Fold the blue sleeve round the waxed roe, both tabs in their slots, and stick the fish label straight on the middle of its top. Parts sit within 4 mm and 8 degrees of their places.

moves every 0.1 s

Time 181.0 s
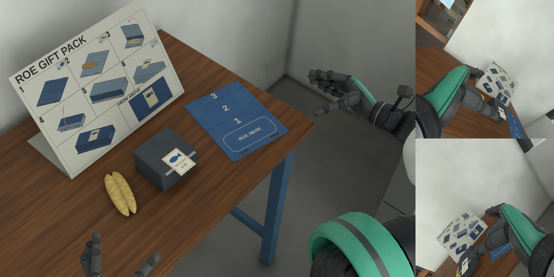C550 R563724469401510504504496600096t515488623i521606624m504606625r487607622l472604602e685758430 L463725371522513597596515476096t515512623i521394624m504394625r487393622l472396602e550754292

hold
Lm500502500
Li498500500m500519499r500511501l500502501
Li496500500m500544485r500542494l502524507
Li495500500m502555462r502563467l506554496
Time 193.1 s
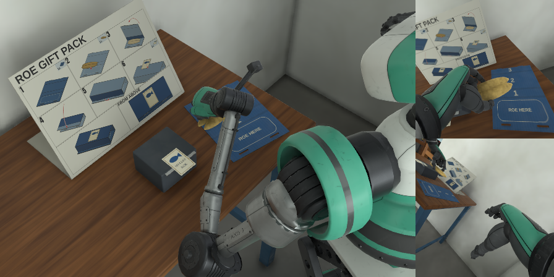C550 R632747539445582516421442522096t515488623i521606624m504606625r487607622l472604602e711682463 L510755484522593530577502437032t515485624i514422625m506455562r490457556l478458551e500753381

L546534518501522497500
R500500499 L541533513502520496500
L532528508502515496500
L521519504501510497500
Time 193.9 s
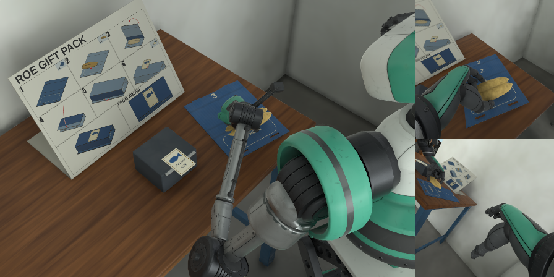C550 R632747539445582516421442523096t515488623i521606624m504606625r487607622l472604602e711683463 L528769489535591524556500417032t515485624i514422625m506455562r490457556l478458551e505756379

hold
L500502500
L501507501
L502513501500501499500
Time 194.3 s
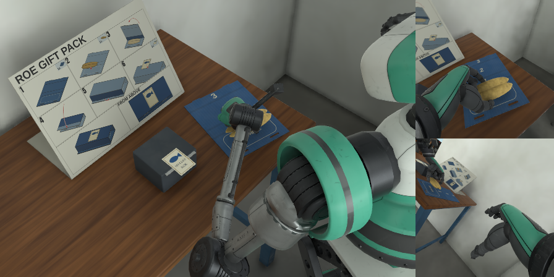C550 R632747538445582516421442523096t515488623i521606624m504606625r487607622l472604602e711683463 L529771489535591524556500417032t515485624i514422625m506455562r490457556l478458551e505756379

L503517501501502499500t500481497e500499495
L503517501
L502513500500501500500
L501509500
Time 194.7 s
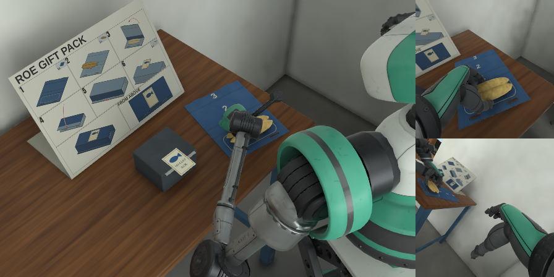C550 R632747538445582516421442523096t515488623i521606624m504606625r487607622l472604602e711683463 L530778490536590523554500416032t514485624i514422625m506455562r490457556l478458551e506757377

L500508500
L500506500
hold
hold
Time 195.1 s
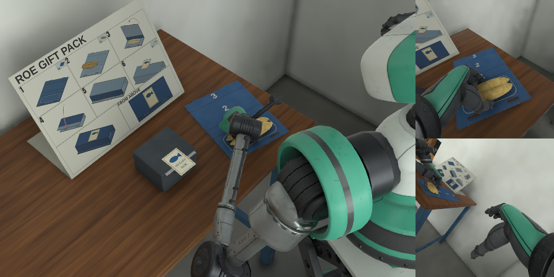C550 R632747538445582516421442523096t515488623i521606624m504606625r487607622l472604602e711683463 L530780490536590523554500416032t514485624i514422625m506455562r490457556l478458551e506757377

hold
Rt517509502i501507497m500503500r500501500
Rt548539497i502520490m500516497r499508497l499502499
Rt559569479i504529482m500529491r498521491l496506496
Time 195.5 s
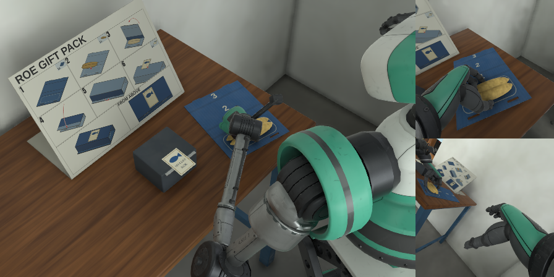C550 R632747538445582516421442523096t536499625i522612621m504612625r487609621l472605602e711683463 L530780490536590523554500416032t514485624i514422625m506455562r490457556l478458551e506757377

Rt537588459i505531476m500537482r497525486l492512490
Rt498579456i504519482m500529481r496526482l491514488 Lt502482497
Rt481549471m501514489l492513487
Rt481521489m501507493r498511490
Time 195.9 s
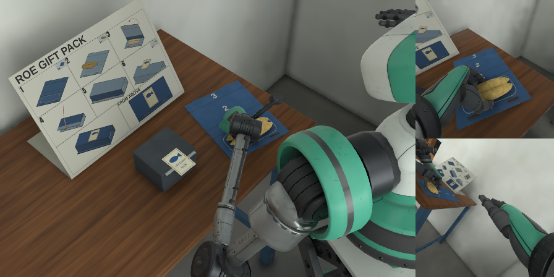C550 R632747538445582516421442523032t564599577i527640601m504650605r483641601l462620589e711683463 L530780490536590523554500416032t515485624i514422625m506455562r490457556l478458551e506757377

Rt488507498i500503496
Rt494504498l499502497 Lt502486498i502513498
Lt500495500i500504500
Lt500501500i500499500
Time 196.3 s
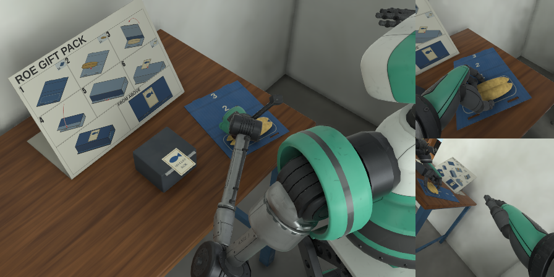C550 R632747538445582516421442523028t556604574i526640601m505653602r482645598l461621588e711683463 L530780490536590523554500416033t515486625i514421625m506455562r490457556l478458551e506757377

Li500499500
Rt501500500 Lt500502500i500498500
Lt500502500i500498500
Rt499500500 Lt500506500i500494500m500501502r500501501l500501501
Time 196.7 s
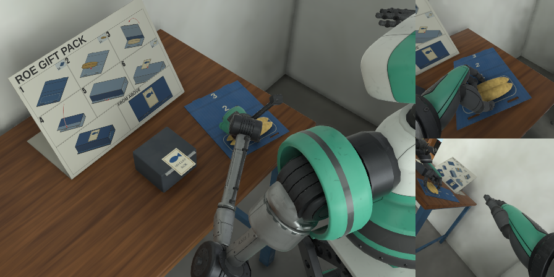C550 R632747538445582516421442523029t557603574i526640601m505653602r482645598l461620588e711683463 L530780490536590523554500416036t515488625i514419625m506455562r490457556l478458551e506757377

Rt497501500 Lt500509500i500490500m500501506r500501502
Rt496501500 Lt500506500i500490500m500500507r500502506l501502505
Rt499500500 Li501494500m500500506r500501504l501501504
Re502504498 L500500500i501499500m500500506r500501507l501502504
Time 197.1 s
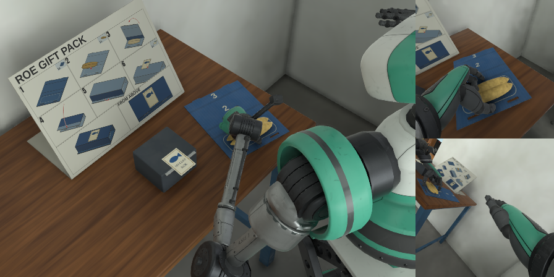C550 R632747538445582516421442523028t554604574i526640601m505653602r482645598l461620588e711683463 L530780490536590523554500416048t515495625i515408625m506456570r490459561l478461555e506757377

Re504509496 Li500503500l501501503
Re505511494 Li500503500r500501503
Re504511495 Lm500500501r500500502l500500502
Re503512497
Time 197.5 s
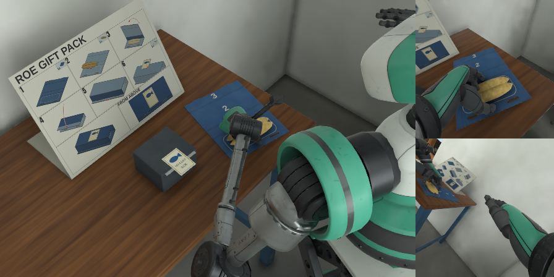C550 R632747538445582516421442523028t555604574i526641601m505653602r482645598l461620588e712687461 L530780490536590523554500416046t515495625i515411625m506456574r490460566l479462558e506757377

Re503509496 L500500500
R500500500e503509496 Lm500500501l500499501
Re502509498
hold
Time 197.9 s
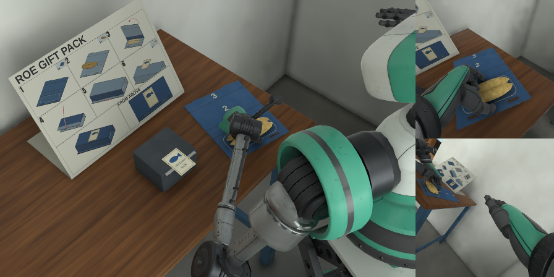C550 R632747539444582516422442522028t555604574i526641601m505653602r482645598l461620588e713691460 L530780490536590523554500416046t515495625i515411625m506456574r490460566l478461559e506757377

Re502506498
hold
R499499500500501500500e502505498
R500500500e502505498
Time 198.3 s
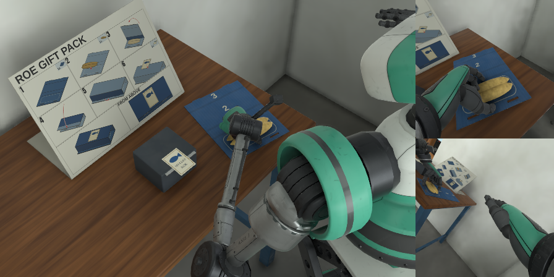C550 R632747538445582516421442523028t555604574i526641601m505653602r482645598l461621588e714693459 L530780490536590523554500416046t515495625i515411625m506456574r490460566l478461560e506757377

Re502505499
hold
Re501505499 Le500498500
hold
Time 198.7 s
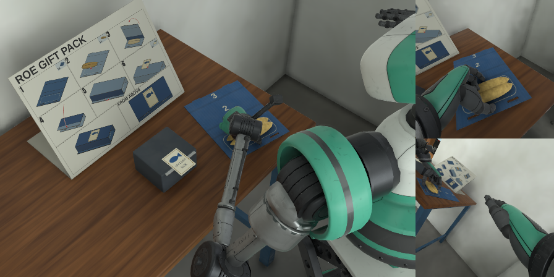C550 R632747539445582516422442523028t555604574i526641601m505653602r482645598l461621588e714695458 L530780490536590523554500416046t515495625i515411625m506456575r490460566l478461560e506757377

hold
Re501506499 Le501500500
hold
hold
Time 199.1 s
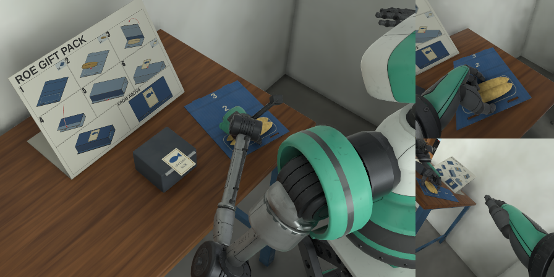C550 R632747539445582516422442523028t555604574i526641601m505653602r482645598l460621588e714696458 L530780490536590523554500416046t515495625i515411625m506456575r490460566l478461560e506757377

Re500506499 Le500500500
hold
Re500507498
R499502498 L500498500
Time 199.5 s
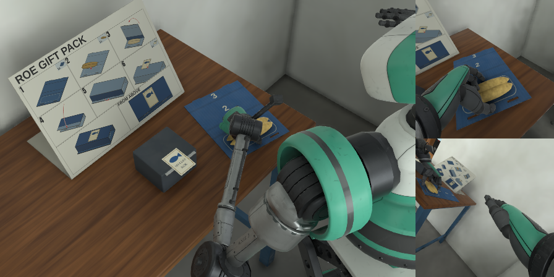C550 R632747538445582516421443523028t555604574i526641601m505653602r482645598l460621588e715698457 L530780490536590523554500416046t515495625i515411625m506456575r490460566l478461560e506757377

R495504496502500500500 L500494500
R489505492505499500500 L499486502
R480512485508499499500 L498479506499500501500e497495513
R470517480511500498500e501505496 L496477514497500502500e498497511
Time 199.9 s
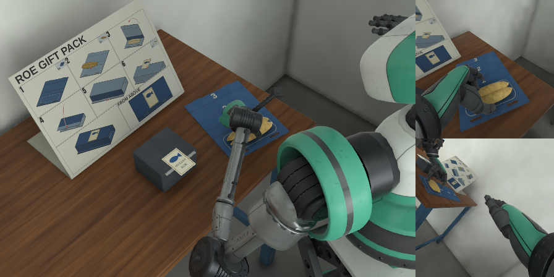C550 R627750535445581521421442519028t555604574i526641600m505653602r482645598l460621588e715699456 L529775491536591523554500416046t515495625i515411625m506456575r490460566l478461560e505757379

R459519477514503497500 L492483530492501504500e496494548
R454519476516504496500e499507504 L490492538489501506500
R467516483510503496500 L492496529492501505500
R485507494504502496500 L495497516497500502500
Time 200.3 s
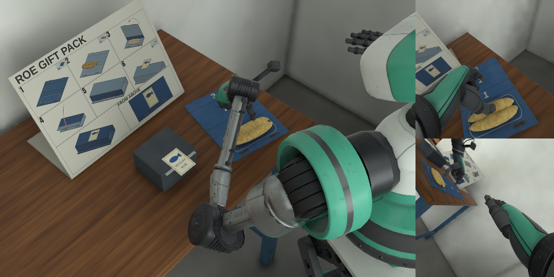C550 R613757528451579537418444512029t555604574i526641600m505653602r482645598l460621587e714701458 L526771503530595512553494416046t515495625i515411625m506456575r490460566l478461560e505754398

R492501497 L498498508498500501500
R493501496501500498500 L498498506498500502500
R492501497501500498500 L498499507
R492502499501501497500l500502498 L498500508498500501500
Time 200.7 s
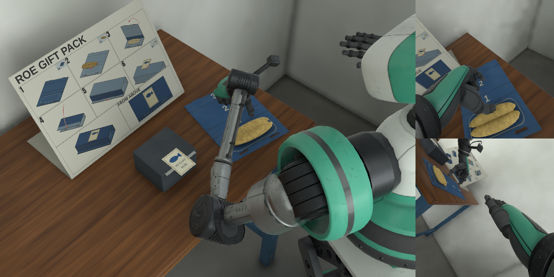C550 R609758527455580539416447512029t555604574i526641600m505653602r482645598l460622587e713700460 L525770506528596509553492416046t515495625i515411625m506456575r490460566l478461560e505753403

R492502499501501497500 L497500508498500501500
R492502499501501498500l500500499 L497499508498500501500
R492501498501501498500l500501499 L498499508498500501500
R492501498501501497500l500500499 L498499508498500502500
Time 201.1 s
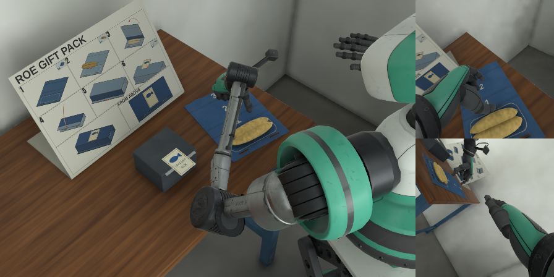C550 R606759526458581540415449513029t555604574i526641600m505653602r482645598l460622586e712699463 L524770509527596506553490416046t515495625i515411625m506456575r490460566l478461560e506752408

R492502498501500497500 L498499508
R492502499501500497500 L498500507498500501500
R492502499501501498500e496501506 L498499508498500501500
R491503498501501498500e497506505 L498499508498500501500e500499508
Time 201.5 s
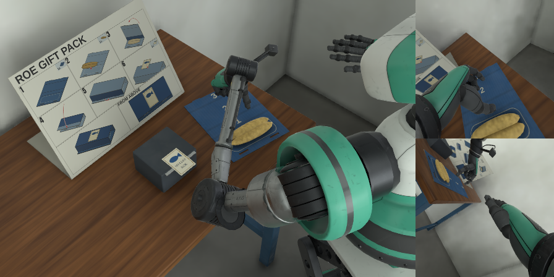C550 R603760526462583542413453513029t555604574i526641600m505653602r482645598l460623585e710698466 L523770513524597503553489416046t515495625i515411625m506456575r490460566l478461560e506751412

R489504498500499498500e495504508 L497499510498500502500e501493512
R488502498499498496500 L496498512497500502500
R489501500499497495500 L496499513497500502500
R490502501499497494500 L497500513497500502500
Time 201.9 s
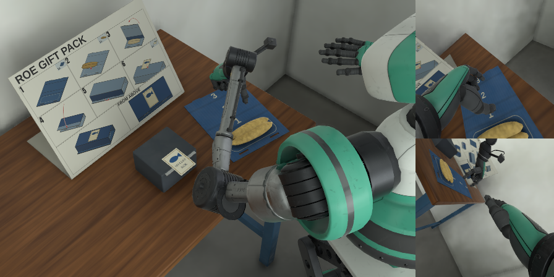C550 R598762525466585540409459511029t555604574i526641600m505653602r482645598l460623585e707698471 L521770518522598499554487417046t515495625i515411625m506456575r490460566l478461560e507748418

R489503500498497495500 L496499513497500502500
R489504499498497495500e487493515 L496499513497501502500
R489503500498497495500e488493514 L496499512497501502500
R488502500498497495500 L497498512497500502500
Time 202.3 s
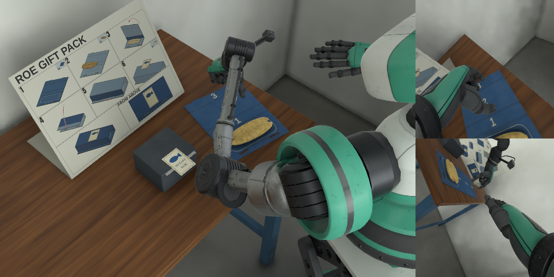C550 R594764525471589535406466508029t555604574i526641600m505653602r482645598l460623585e702694477 L519770523519598494553485417046t515495625i515411625m506456575r490460566l478461560e508744424

R487503498498496495500 L497499512497500502500
R487503498498494496500 L496499512497500502500
R490502502498495495500e479475517 L496499512497500502500
R493501505498495494500e482484513 L496499512497500503500
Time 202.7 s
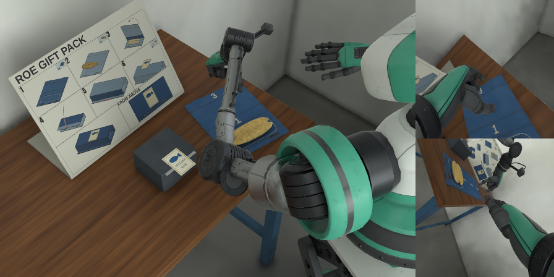C550 R589765525475592531404474502029t555604574i526641600m505653602r482645598l460623585e694686484 L518770528516598489554482418046t515495625i515411625m506456575r490460566l478461560e510740430

R491503501497494495500e487495511 L497499512497500502500
R489503499497493496500e489505508 L497499512497500502500
R488503500496493495500 L497500512497500502500
R483505502494487493500 L496498512498500502500
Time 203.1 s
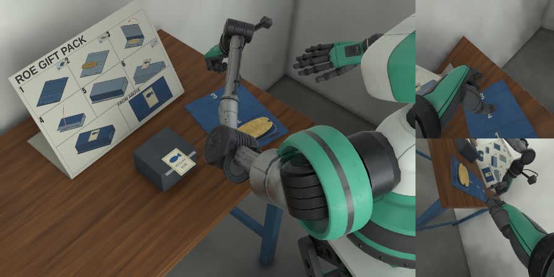C550 R585767525479595523402481492029t555604574i526641600m505653602r482645598l460623585e689687488 L516770533513598485554480418046t515495625i515411625m506456575r490460566l478461560e513735437

R477508501492481491500 L497499511498500502500
R476510501491477491500 L498499507
R478511503491476491500 L500499503499500501500
R484514503491477492500
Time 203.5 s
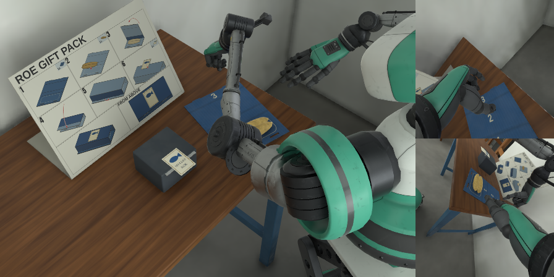C550 R575771525487599505408490462029t555604574i526641600m505653602r482645598l460623585e674696497 L516769536511598482555479419046t515495625i515411625m506456575r490460566l478461560e515732440

R489514503492479493500
R494512503495485495500
R497507502497491497500
R499503501499496499500
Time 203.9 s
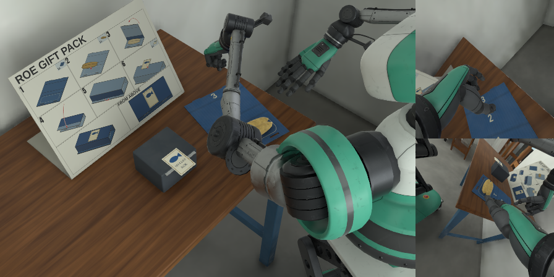C550 R573775526492600495417491445029t555604574i526641600m505653602r482645598l460623585e660701500 L516769536511598482555479419046t515495625i515411625m506456575r490460566l478461560e515732440

hold
hold
R501500500500500499500
Lt500502500i500498500
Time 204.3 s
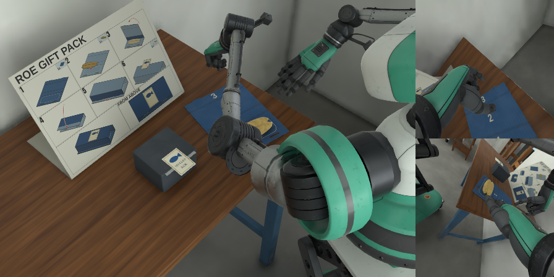C550 R573776526493600495417491445029t555604574i526641600m505653602r482645598l460623585e660702500 L516769536511598482555479419046t515495625i515411625m506456575r490460566l478461560e515732440

R500500500500500500500 Lt500507500i500492500
Lt500513499i500486499
Lt500515498i500486498
hold
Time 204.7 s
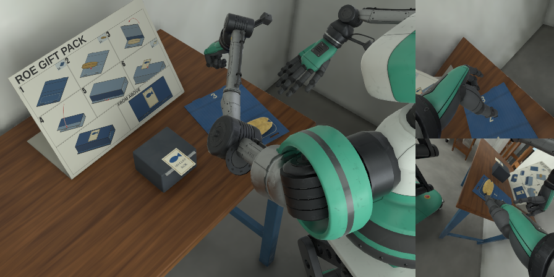C550 R573776526493600495417491445029t555604574i526641600m505653602r482645598l460623585e660702500 L516769536511598482555479419068t515509623i515396624m506456575r490460566l478461560e515732440

hold
Lt500502500i500499500
hold
hold
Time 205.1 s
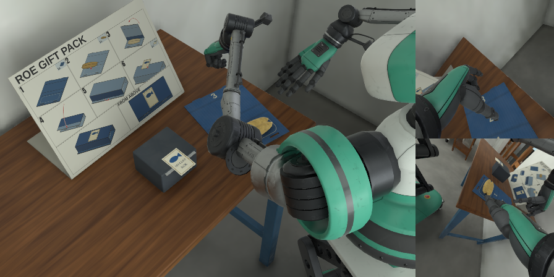C550 R573776526493600495417491445029t555604574i526642600m505653602r482645598l460623585e660702500 L516769536511598482555479419072t515513623i515394624m506456575r490460566l478461560e515732440

Ri500501499
L500500500t500497501i500508502
Ri500502497 L500503500t500492502i500514502
Ri500501498 L500506499t500489501i500516497
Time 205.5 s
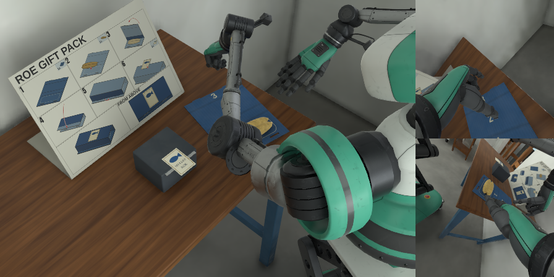C550 R573776526493600495417491445029t555604574i526642599m505653602r482645598l460623585e660702500 L516770536511598483555479419065t515509624i515402625m506456575r490460566l478461560e515732440

L500509499t500489501i500512494
R499500500i500500499 L500511499t500491498i500510486
R495504498e495499501 L500512499t500491493i501509485
R491508496i500501499 L500512500t500489486i500503492
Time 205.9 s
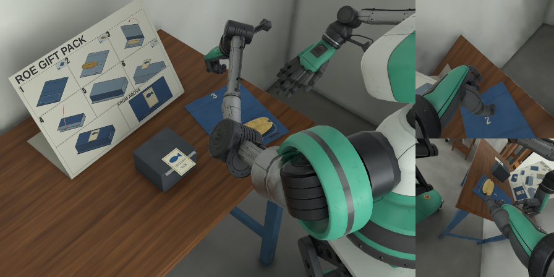C550 R572777525493600495417491445028t555604574i526639602m505653602r482645598l460623585e659702501 L516775535511598483555479419040t515493621i516421610m506456575r490460566l478461560e516733439

R486512494i501504495 L499511500t501489485i500501497
R482515493 L500511499t501491498i501506498m500500499r500500499l501500499
R483517493 L501512499t499502502i500502498m500501500r500501500l501500500
R486516494 L500512499t500500497i500499500
